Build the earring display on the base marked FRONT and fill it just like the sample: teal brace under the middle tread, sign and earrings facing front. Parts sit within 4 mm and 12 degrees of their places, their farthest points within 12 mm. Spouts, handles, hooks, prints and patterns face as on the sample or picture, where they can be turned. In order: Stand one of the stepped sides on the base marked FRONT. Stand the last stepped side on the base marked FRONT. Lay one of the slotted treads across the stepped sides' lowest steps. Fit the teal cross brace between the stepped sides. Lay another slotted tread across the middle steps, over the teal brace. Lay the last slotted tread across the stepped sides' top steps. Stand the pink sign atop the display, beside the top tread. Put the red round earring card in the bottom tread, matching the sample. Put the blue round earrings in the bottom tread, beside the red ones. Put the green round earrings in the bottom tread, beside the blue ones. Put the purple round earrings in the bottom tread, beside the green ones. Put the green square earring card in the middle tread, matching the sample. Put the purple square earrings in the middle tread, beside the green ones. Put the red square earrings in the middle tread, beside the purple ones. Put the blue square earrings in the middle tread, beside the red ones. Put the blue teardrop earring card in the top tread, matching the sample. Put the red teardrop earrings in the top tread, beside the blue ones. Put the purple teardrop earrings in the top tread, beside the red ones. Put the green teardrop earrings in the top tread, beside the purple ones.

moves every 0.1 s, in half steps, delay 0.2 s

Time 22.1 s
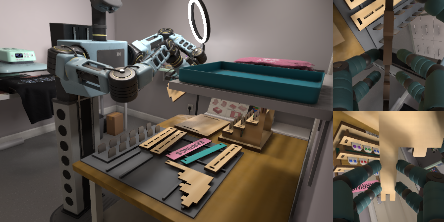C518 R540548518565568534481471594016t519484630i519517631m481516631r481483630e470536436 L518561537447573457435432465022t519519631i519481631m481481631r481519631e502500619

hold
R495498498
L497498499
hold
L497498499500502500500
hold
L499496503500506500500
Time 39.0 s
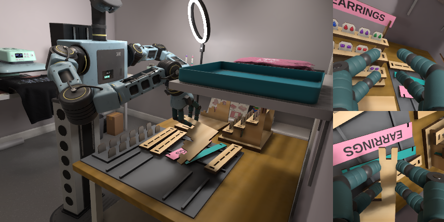C518 R531571461543586528572448546015t519484629i519516631m481516630r481484630e444547410 L568559533555521419430458442022t519519631i519481631m481481631r481519631e490525633

R537412593538538461500 L428524393476522484500e549562461
R537414595540540459500 L426522389478520483500e552568452
R540418596540540459500 L424520388477520481500e551572444
R538426590536538460500 L422522395477518481500
R533436584533534463500 L423520403476518484500
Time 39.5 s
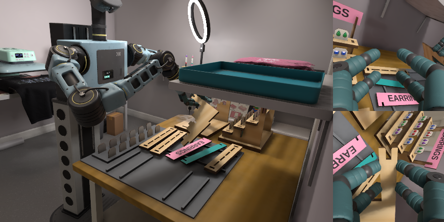C518 R540552480573562531562422509015t519484629i519516631m481516630r481484630e451551417 L554563511544500410418460460022t519519631i519481631m481481631r481519631e500538625

R524450568527528470500 L439514415480516486500
R516466547519520477500 L460506425486512491500
R508480525512512487500 L484498433491508493500
R502490510 L502490439
L513486441
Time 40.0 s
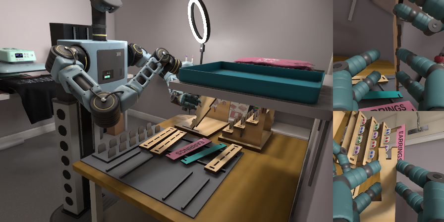C518 R547540496590537523542412479015t519484629i519516631m481516630r481484630e458557429 L541566491532481407410464476022t519519631i519481631m481481631r481519631e507552612

L517486444
L514488449
L512490459
L505492474
L502496488
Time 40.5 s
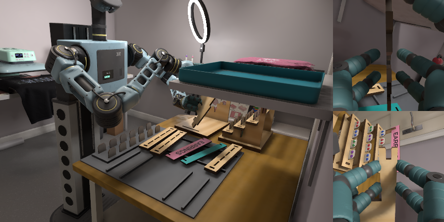C518 R548539497591535523540411477015t519484629i519516631m481516630r481484630e458557430 L544564479531479407409465478022t519519631i519481631m481481631r481519631e511557602

hold
hold
Rt500528485i501457466
hold
hold
L497500499
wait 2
L498498501
hold
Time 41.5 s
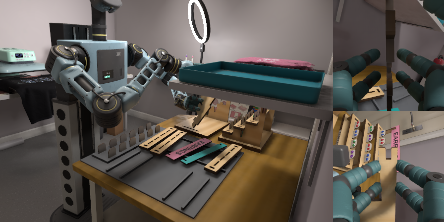C518 R548539497591535523540411477015t519484629i519516631m481516630r481484630e458557430 L545564476531480407409465477022t519519631i519481631m481481631r481519631e511558600

hold
Lt500494500i500505500m500504500r500495500
hold
Lt500494499i500505500m500504500r500495500
Lt500494499i500505500m500504500r500495500
Lt500495500i500505500m500504500r500495500
Lt500496500i500505500m500504500r500495500
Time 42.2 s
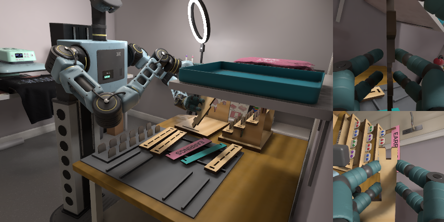C518 R548539497591535523540411477015t519484629i519516631m481516630r481484630e458557430 L545564477531480407409465477009t519512631i519486631m481485631r481514631e511558600

Lt500501500i500505500m500504500r500495500
Li500501500m500504500r500495500
Lm500504500r500499500
Lt500499500i500502499m500501500r500498499
Lt500486494i500522489m500520490r500479489
Lt500475485i500537474m500535475r500463473
Lt500470479i500543462m500542463r500456461
Lm500541464
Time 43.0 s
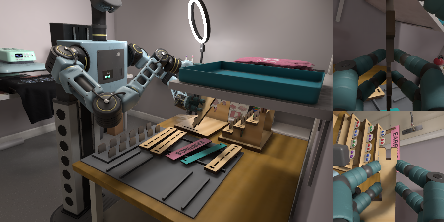C518 R548539497591535523540411477015t518484629i519516631m481516630r481484631e458557430 L545564477531480407409465477000t519508630i519492631m481492631r481508631e511558600

Li500542463r500458462
hold
Lt499472481
hold
Rt500520491i501466479m501467480r501534480
Rt500506498i500489496m500489496r500511496
Rt500499500i500501500m500501500r500499500
R496498500t500497500i500503500m500503500r500497500
R493498498t500495500i500506500m500506500r500494500 L497498499
R483494496t500490501i500511500m500510500r500490500
R476492494t500492501i500509500r500492500
R479492495t500496501i500505500m500505500r500495500
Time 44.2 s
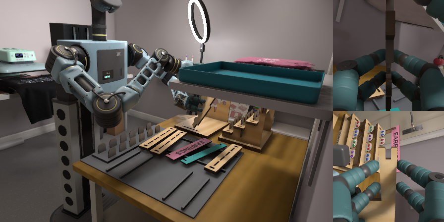C518 R547539496591535523540411477025t518479630i519521631m481521631r481479631e458557429 L545564477531480407409465477000t518507630i519492630m481492630r481507631e511558600

Le491514499
R488494496 L499500503503500501500e486518503
R465486492 L501504513508502503500e488508513
R437474482501500502500 L503510529515502505500
R412466472500500504500 L508520553529506508500
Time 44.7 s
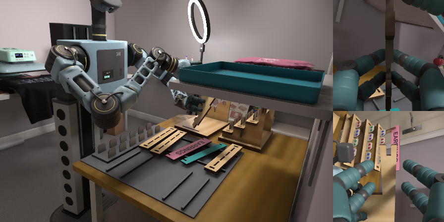C518 R544538495591536523540411477038t518473631i519527631m481527631r481472631e457557428 L545564477531481407409464477000t518507630i519492630m481492630r481507631e509560601

R407464466498500507500 L512530575541506512500
R420472460500502511500e476482462 L517540592554506517500
R448486456500504515500 L513544598561502519500e468450571
R484506448500504522500 L507548594565496518500e462468558
R513526439501506523500 L499550586568488514500
